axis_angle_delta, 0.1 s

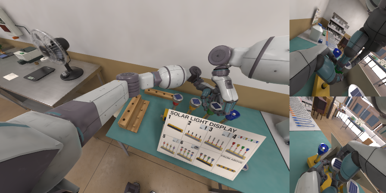R 578 -220 267, 0 1 -100, -86 -52 0, 49, tips 21 24 153, 34 95 155, 8 92 153. L 590 -225 224, -89 -11 -43, -12 99 -1, 21, tips 23 -29 153, 23 -85 155, 9 -56 78. Base. Camera 159 27 691, 62 23 -75, 35 -94 0

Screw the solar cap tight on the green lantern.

right position: 0.1 0.0 0.0; rotation: 0.00 0.00 -1.00 10.0; gripper: 3.3; thumb: 0.2 2.7 -0.7; index: -0.2 -1.6 -0.3; middle: 0.0 -1.1 -0.3
left position: 0.0 0.1 0.0; gripper: 0.6; thumb: 0.4 -3.1 -0.9; index: 0.4 3.0 -1.0; middle: 0.0 0.0 0.0
base: 0.0 0.0 0.0
